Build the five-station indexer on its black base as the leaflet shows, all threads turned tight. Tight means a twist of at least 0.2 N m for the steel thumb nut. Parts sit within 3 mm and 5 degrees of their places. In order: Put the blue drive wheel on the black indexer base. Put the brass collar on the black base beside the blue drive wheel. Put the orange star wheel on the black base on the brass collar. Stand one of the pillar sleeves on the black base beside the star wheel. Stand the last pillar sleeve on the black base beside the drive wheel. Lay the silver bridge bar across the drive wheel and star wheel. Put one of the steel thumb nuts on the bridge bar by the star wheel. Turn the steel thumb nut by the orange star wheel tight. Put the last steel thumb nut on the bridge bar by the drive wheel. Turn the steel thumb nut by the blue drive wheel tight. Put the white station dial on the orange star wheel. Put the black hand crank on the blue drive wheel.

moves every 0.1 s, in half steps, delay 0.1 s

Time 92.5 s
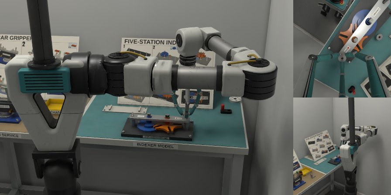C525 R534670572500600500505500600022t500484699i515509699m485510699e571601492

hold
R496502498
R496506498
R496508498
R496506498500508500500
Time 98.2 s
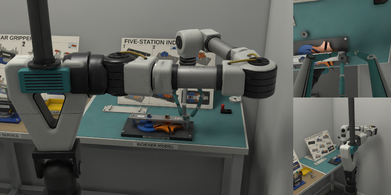C525 R534671572500600500585500448033t500477699i519511699m480512699e571600492

R498496499500334500500e500502491
R496498498500332500500
R496498498500332500500t500502500i498499500m502499500e500504491
R497498496500332500500t500505500i496497500m504497500
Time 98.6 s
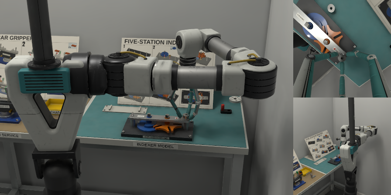C525 R534671572500600500598500522033t500477699i519511699m480512699e571600492

R498498499500348500500
R498498499500430500500t500505500i496497500m504498500e499504497
R498498499500526500500t500499500i496498500m500501500
R498498499500606500500t500504498i495497498m505498498
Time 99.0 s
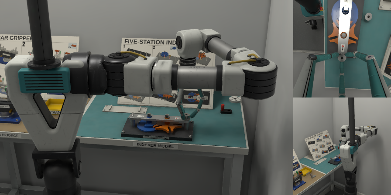C525 R534671572500600500554500584025t500481700i516509700m483509700e571600492

R498498499500646500500t500508497i491495496m510494496e499500497
R497498496500660500500t500511496i488494495m513491495
R496496498500664500500t500511497i487495495m512490495
R496496498500666500500e500500491
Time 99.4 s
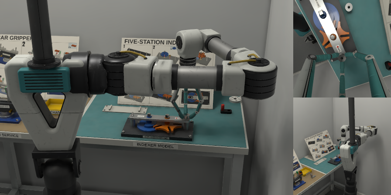C525 R534671572500600500593500537022t500482699i515507699m485510699e571601492

R496496498500668500500i487495496
R496496498500668500500m512490495
R497496496501668498500i487494495m512489495e499502493
R497496496501668498500
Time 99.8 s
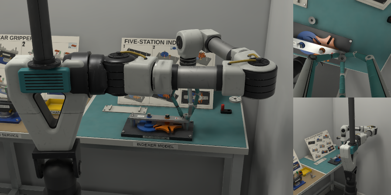C525 R534671572500600500582500442021t500483698i515508699m485510699e571600492

R496496498501668498500
R496496498500668500500e500498491
R496496498500668500500
R496496498502668501500e498502490
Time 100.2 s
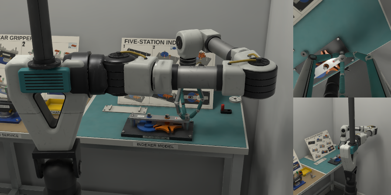C525 R535672572500600500518500402021t500483699i515508699m485509699e571600492

R496496498500668500500
R496496498500668500500
R496496500500668500500e500498496
R496496500500668500500i486495495m511489495
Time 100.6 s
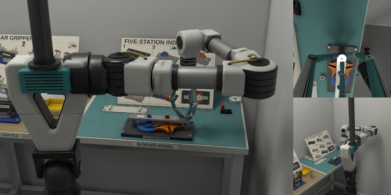C525 R535672572500600500427500432021t500483699i515508699m485509699e571600491

R496496500501668498500e501502494
R497496501500668500500
R497496501500668500500
R497496501500668500500e500500496
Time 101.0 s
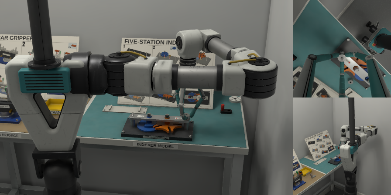C525 R534672572500600500401500514021t500483699i515508699m485509699e571600492

R498496499500660500500
R498496499500620500500
hold
hold
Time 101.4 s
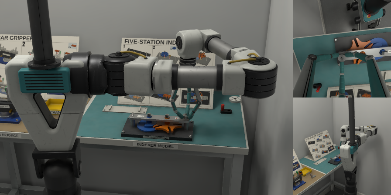C525 R534672572500600500435500576021t500483699i514508699m485508699e571600492

hold
hold
hold
R498496499501452498500t500507498i490496497m508492497
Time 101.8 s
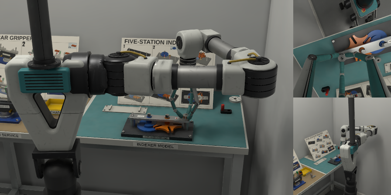C525 R534672572500600500446500584021t500483699i514508699m485508699e571599492

R498496499501402498500t500502499i497499499m503497499e499502493
R498496499500360500500t500499500i501500500m500501500
R498496499500342500500t500499500i502500500m500501500e499504493
R498496499500336500500t500499500i502500500m499502500
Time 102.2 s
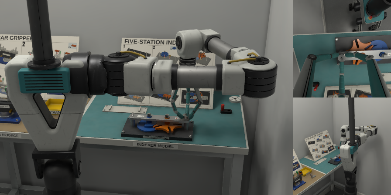C525 R534672572500600500419500559024t500481699i515510699m483508699e571600492

R496498498500334500500t500498500i502500500m498502500e499506497
R496498498500332500500
R498498499500332500500
R498498499500332500500t500499500i501501500
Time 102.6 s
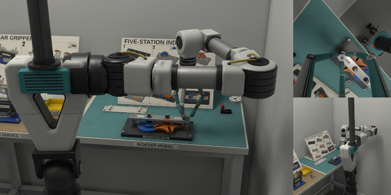C525 R534671572500600500403500475029t500479699i518510699m482510699e571600492

R498498499501332498500t500499500i502501500m499501500e500504491
R496498498501332498500
R497498496500332500500t500499500
R497496496500332500500
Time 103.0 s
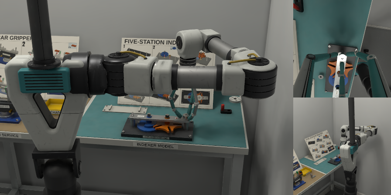C525 R534672572500600500469500405032t500478699i519511699m480511699e571600492

R497496496500332500500e498504495
R498496499500332500500
R498498499500332500500
R498498499500332500500
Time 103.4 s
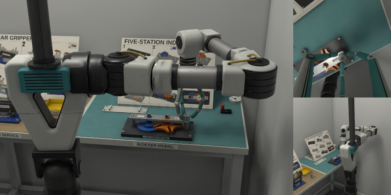C525 R534671572500600500554500416033t500477699i520511699m480511699e571600492

R496498498500332500500e499502493
R496496498500332500500
R497498496500332500500
R498496499500332500500e500506491
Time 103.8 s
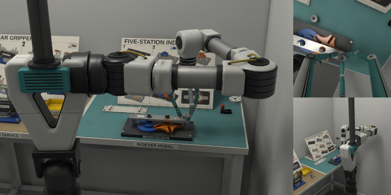C525 R534672572500600500599500489033t500477699i520511699m480511699e571600492

R499498497500332500500t500502500i498499500m502499500
R498498499500332500500t500504500i496498500m504498500
R498498499500350500500
R496496498500432500500t500504500i496498500m504498500
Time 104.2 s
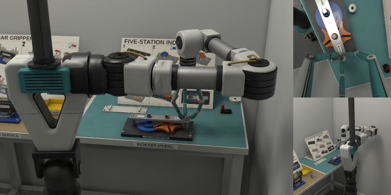C525 R534672572500600500571500570027t500480699i517510699m483510699e571601492

R496496498500528500500t500504500i496498500m504498500e499502497
R496498498500604500500t500499500m500501500
R498498499500644500500t500502499i496497498m504497498
R498498499500660500500t500507497i491496496m509492496e499500493
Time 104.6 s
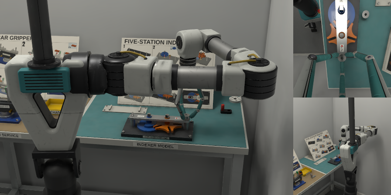C525 R534671572500600500577500564025t500481699i515508700m484511700e571600492

R499498497500666500500t500511497i486493495m514490495
R497496496500668500500i486494495
R497496496500668500500e498500495
R497496496501668498500i486496495
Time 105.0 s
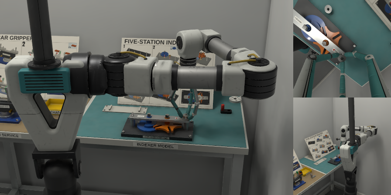C525 R534672572500600500598500483022t500483699i515506699m486511699e571600492

R497496496501668498500m512489495
R496496498500668500500e499504497
R496496498500668500500
R496496498500668500500
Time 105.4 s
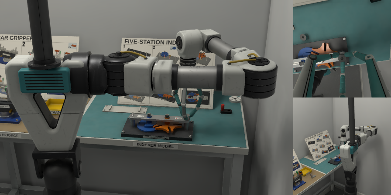C525 R535672572500600500558500418022t500483699i515506699m486511699e571600492

R495498497500668500500i485496495
R495498497500668500500e499500493
R496496500500668500500
R496496500501668498500
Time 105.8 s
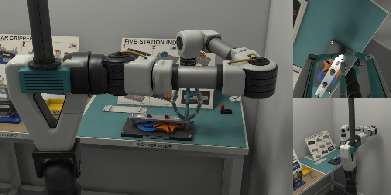C525 R535672572500600500473500404022t500483699i515507699m486511699e571600492

R496496500501668498500i485497495m512488495e500502496
R496496500501668498500
R496496500502668501500
R497496501502668501500e497500496
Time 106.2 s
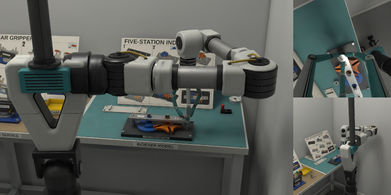C525 R535672572500600500408500461022t500483699i515507699m485510699e571600492

R497496501502668501500
R497498501500668500500
R497496501500660500500e499500497
R499496502500618500500i485498496
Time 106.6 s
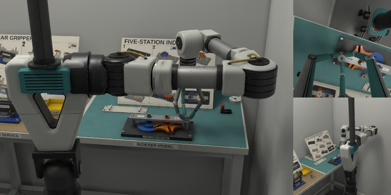C525 R534672572500600500417500556022t500483699i514507699m485510699e571600492

hold
hold
hold
R500496500501504498500
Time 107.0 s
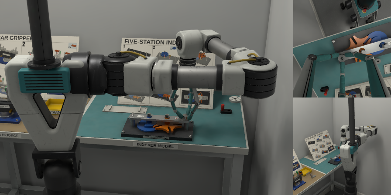C525 R534672572500600500445500583022t500483699i514508699m485510699e571600492

hold
hold
Ri486496495m513490495
R499498502502492501500t500507498i489497497m510493497
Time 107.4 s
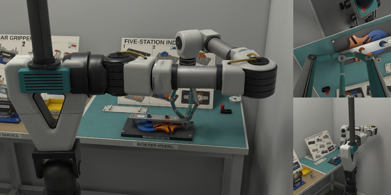C525 R534672572500600500447500585022t500483699i514508699m485510699e571600492

R499496502502450501500t500502499i496499499m503498499
R500496500500402500500t500499500i501500500m499500500
R500496500500362500500t500499500i501501500m499501500e499506497
R498498499500342500500t500498500i502500500m498502500
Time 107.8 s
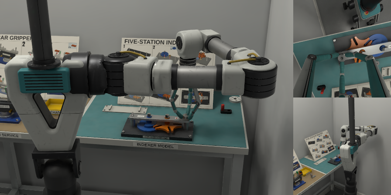C525 R534672572500600500425500566024t500481699i515510700m484509699e571600492

R498498499500336500500t500498500i502500500m498502500
R496498498501334498500t500498500
R496498498501334498500t500499500m499501500e499500493
R496498498500332500500
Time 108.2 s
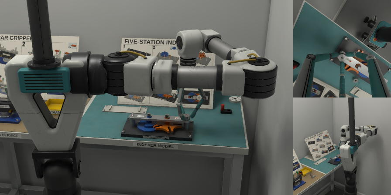C525 R535672572500600500400500497029t500479699i518510700m482511699e571600492

R498496499500332500500i502501500m499500500
R498496499500332500500t500499500e499504497
R496496498500332500500
R497498496500332500500
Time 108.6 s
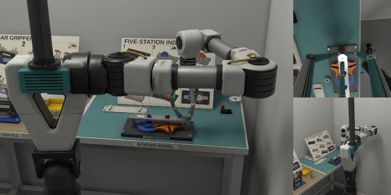C525 R534672572500600500439500421031t500478699i519511700m481512700e571600492

R497498496500332500500e498500495
R499498497500332500500
R498498499500332500500e500504491
R499498497500332500500
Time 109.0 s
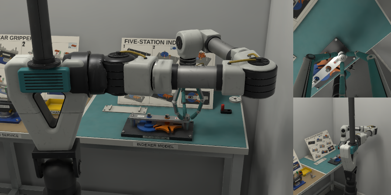C525 R534672572500600500524500403032t500478699i519511700m481511700e571600492

R496496498500332500500
R496496498500332500500e500502491
R496496498500332500500
R498498499500332500500
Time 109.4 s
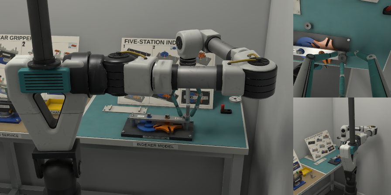C525 R534672572500600500595500468032t500478699i519511700m481511700e571600492

R498498499500334500500e500502491
R498498499500334500500t500502501i497499500m502498500
R498498499500332500500t500504501i495497500m504497500
R497496496500348500500t500504500m504497500e499504493
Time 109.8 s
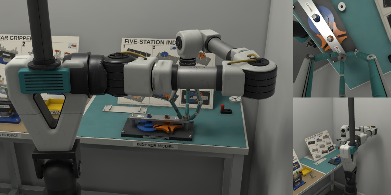C525 R534672572500600500590500543031t500478699i519511700m481511700e571600492

R497496496500430500500t500506500i495497500m505498500
R496496498500526500500t500502499i498499499m502500499
R498498499500606500500t500506498i493495497m508497497
R498498499500644500500t500509496i487492494m512493495e499504497
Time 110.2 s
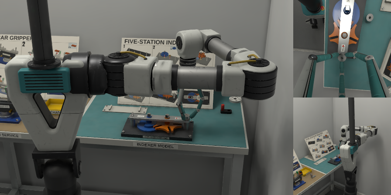C525 R534672572500600500558500581024t500482700i515509700m484509700e571601492

R498498499500660500500t500511496i484492494m514490494
R496498498500666500500i485494495m513490495
R496496498500668500500
R496496498500668500500t500510497i485494495e499500493
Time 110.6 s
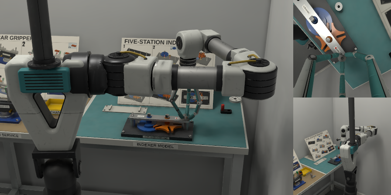C525 R534672572500600500599500516021t500483699i515507699m485510699e571601492

R496496498501668498500
R497496496501668498500
R496496498501668498500e500498491
R496496498500668500500
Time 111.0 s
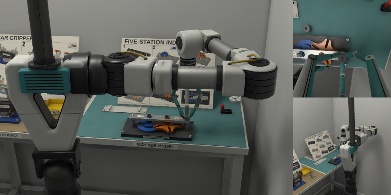C525 R535672572500600500567500425021t500483699i515508699m485510699e571600492

R496496498502668501500e498504495
R496496498502668501500i484494495m512489495
R496496498500668500500
R496498498500668500500
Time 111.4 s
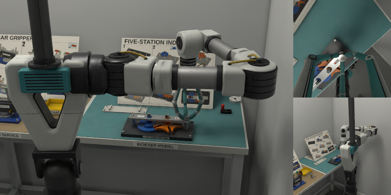C525 R535672572500600500495500400021t500483699i515508699m485510699e571600491

R496498500500668500500e499500497
R496496500500668500500
R496496500500668500500
R496496500500668500500e499502497
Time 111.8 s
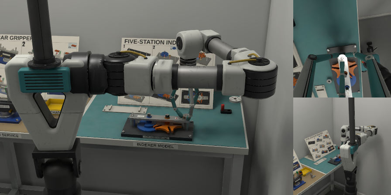C525 R535672572500600500413500450021t500483699i514508699m485509699e571600492

R497496501500668500500
R497496501501668498500
R497498501501668498500e500500496
R497496501501660498500
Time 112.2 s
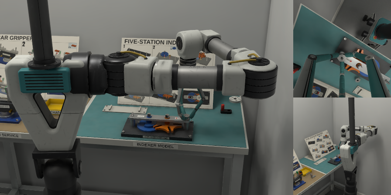C525 R534672572500600500403500526021t500483699i514508699m485509699e571600492

R498496499502618501500
R498496499502570501500
hold
hold
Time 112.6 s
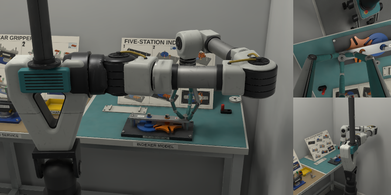C525 R534672572500600500442500582021t500483699i514508699m485508699e571600492

hold
hold
R498496499500452500500t500507498i488496496m510493496
R498496499500402500500t500502500i496499499m503497499e498506499
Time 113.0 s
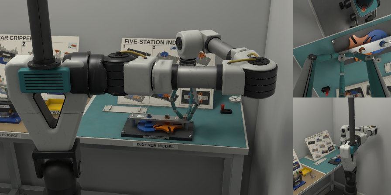C525 R534672572500600500446500584021t500483699i514508699m485508699e571600491

R498496499500360500500t500499500i501500500m500501500
R498496499501342498500t500499500i502500500m500502500
R498498499501336498500t500499500i502500500m499502500
R498498499501334498500t500498500i502500500m498502500e499502493
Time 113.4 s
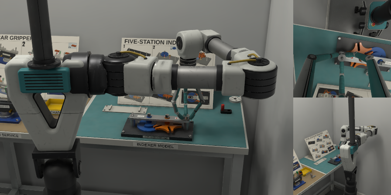C525 R534672572500600500405500530025t500481699i516510700m484509699e571600491

R498498499500332500500
R498498499500332500500
R496498498500332500500i501500500m499500500
R496498498501332498500i502501500e499504497
